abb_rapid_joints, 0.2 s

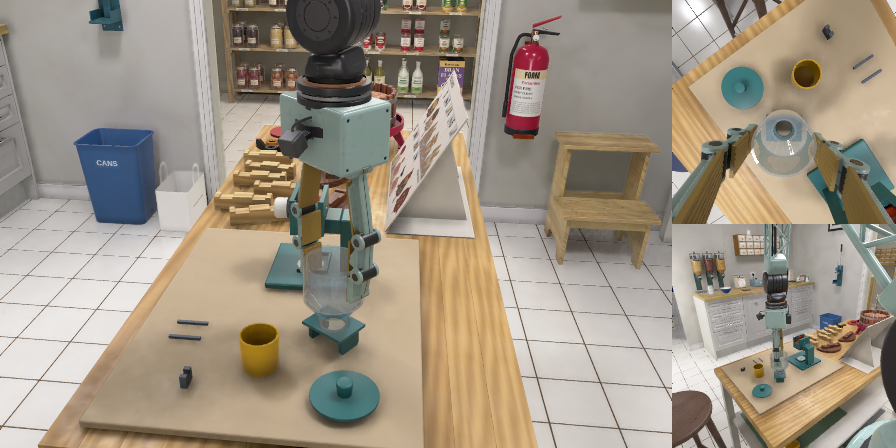R joints 20 45 118 0 17 -66, 663 -228 137, 0 0 -100, 72 -69 0, 85. Torso joints 257. Camera 597 487 569, 8 -89 -45, -100 -9 1
MoveAbsJ [19.8,45.1,117.9,-0.1,17.1,-66.2], vmax, fine, tool0;
g_MoveTo 85.1;
Set_torso [257.2];

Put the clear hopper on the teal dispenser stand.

MoveAbsJ [19.8,42.7,118.3,-0.9,18.4,-61.4], vmax, fine, tool0;
g_MoveTo 83.3;
